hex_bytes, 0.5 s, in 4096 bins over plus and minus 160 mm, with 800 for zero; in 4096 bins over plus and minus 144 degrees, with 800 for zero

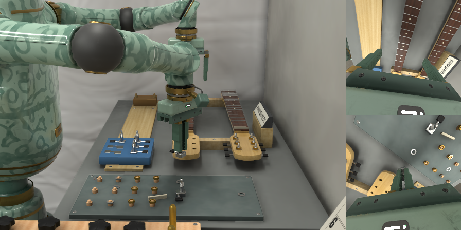R 16 396 1050, 1 100 0, -67 0 -74, 8. L 41 305 1435, 0 100 -1, 100 0 -3, 110. Base. Camera 469, 0 29 96, 100 1 0

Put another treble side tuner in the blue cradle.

2588307607FF8046E8FFF800800800800800800000800800800
